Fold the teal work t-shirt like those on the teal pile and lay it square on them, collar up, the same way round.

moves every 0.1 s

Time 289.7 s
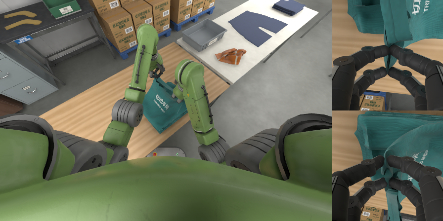C566 R520632329502597526427519435000t519490644i518506644m482508644r482493644e545613254 L485632369506599516420514441000t518509645i518494643m482492644r482508644e462602291 E500566

R506508504498500500500 L507508504
R509513506497500500500 L509512506498500501500
R511516507497500500500 L511515507498500501500
R512517507497501500500 L512516507498500501500
R511516507497501501500 L511517507498500501500
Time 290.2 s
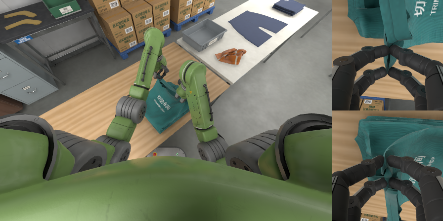C566 R525640332502598520426515434000t519490644i518506644m482508644r482493644e545615256 L490640372504599512420510441000t518509645i518494643m482492644r482508644e465602295 E500566

R510516507497500501500 L511517507498500500500
R510517507497500500500e501503505 L511517507498500500500
R510518506497500500500e501499505 L510517507498501501500
R510517506497500500500e501502507 L510517507498500501500e504500506
R510517507497500500500e500502505 L510517507498500501500e507500512
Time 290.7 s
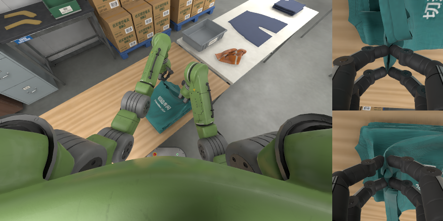C566 R530649337501599514426510433000t519490644i518506644m482508644r482493644e545617259 L496649376503600507420506441000t518509645i518495643m482492644r482508644e469602300 E500566

R509518507496500500500 L510517506497500501500
R509518507496500500500 L509518506497500501500
R509518507496500500500 L508518506498500501500
R508518506496500501500 L508518506498500500500
R508518505497500501500 L508518506498500500500
